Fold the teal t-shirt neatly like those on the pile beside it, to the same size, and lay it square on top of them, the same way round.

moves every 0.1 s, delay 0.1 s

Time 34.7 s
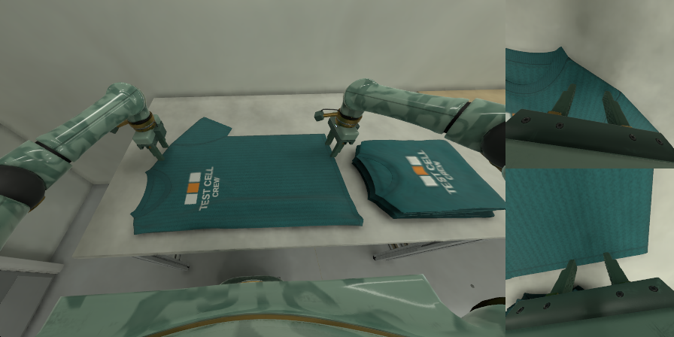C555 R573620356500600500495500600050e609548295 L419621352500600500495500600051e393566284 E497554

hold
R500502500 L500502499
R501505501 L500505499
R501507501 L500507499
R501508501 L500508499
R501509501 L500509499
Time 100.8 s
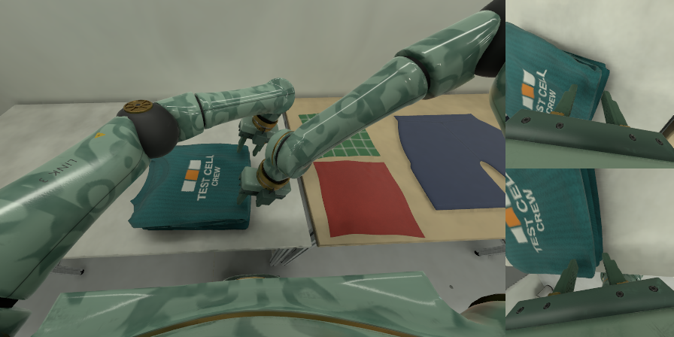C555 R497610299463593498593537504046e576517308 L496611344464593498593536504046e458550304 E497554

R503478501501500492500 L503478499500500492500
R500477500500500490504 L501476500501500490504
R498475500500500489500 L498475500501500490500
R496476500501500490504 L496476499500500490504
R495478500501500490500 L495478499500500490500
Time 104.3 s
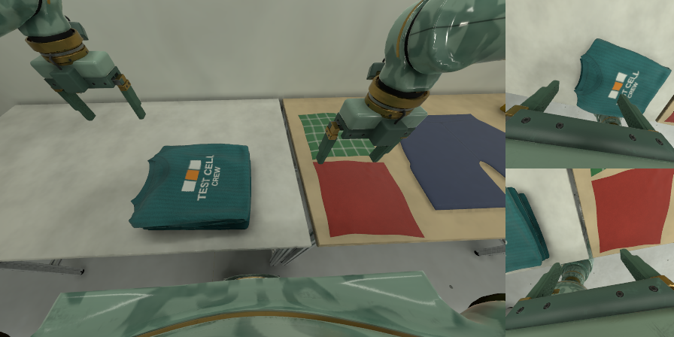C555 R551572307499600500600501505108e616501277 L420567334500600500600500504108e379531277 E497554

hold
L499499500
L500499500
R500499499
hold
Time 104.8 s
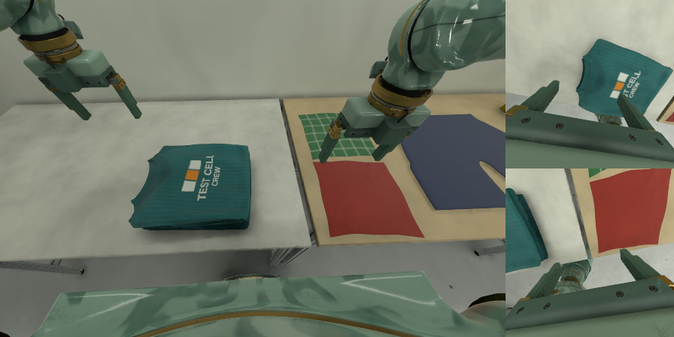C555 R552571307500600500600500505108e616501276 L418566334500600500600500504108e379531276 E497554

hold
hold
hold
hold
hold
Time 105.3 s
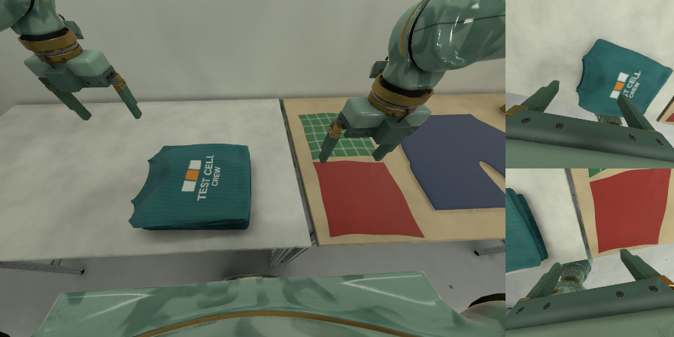C555 R552571307500600500600500505108e616501276 L419566334500600500600500504108e379531276 E497554

done
